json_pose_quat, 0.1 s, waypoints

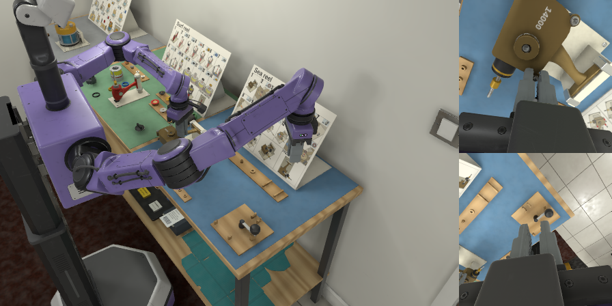R 540 -466 332, 0 0 -100, -42 -91 0, 15. L 426 19 116, 0 0 -100, 88 47 0, 8. Base. Camera -10 -1050 1043, 38 64 -67, 86 -51 0
{"right": {"position": [0.540, -0.466, 0.332], "rotation": [0.000, -0.976, 0.216, -0.001], "gripper": 0.015}, "left": {"position": [0.426, 0.019, 0.116], "rotation": [0.000, -0.516, -0.857, -0.001], "gripper": 0.008}, "base": [0.000, 0.000, 0.000]}

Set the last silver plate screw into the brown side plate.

{"right": {"position": [0.540, -0.467, 0.331]}, "left": {"position": [0.426, 0.018, 0.115], "rotation": [0.000, -0.512, -0.859, -0.001], "gripper": 0.011}, "base": [0.000, 0.000, 0.001]}
